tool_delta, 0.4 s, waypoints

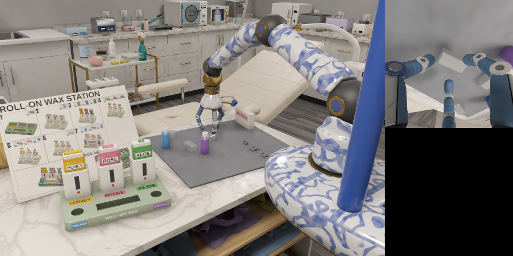R 83 559 1308, 1 100 -1, -74 0 -67, 52, tips 0 -33 146, 29 17 146, -30 17 147. Base. Camera 622, 0 39 92, 100 -1 0

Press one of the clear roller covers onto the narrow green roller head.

R500500502500499500499t500501500i499499500m501499500 B500500500
